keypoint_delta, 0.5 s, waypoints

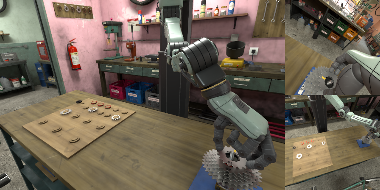R 224 295 317, -4 100 6, 73 7 -68, 52, tips 19 21 149, 31 90 150, 8 95 150, -13 51 68. Base. Camera 450, -2 37 93, 100 5 0

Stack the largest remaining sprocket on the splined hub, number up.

R491502509522505478501496498t501511499i499493499m500495499r500500500 B500500500
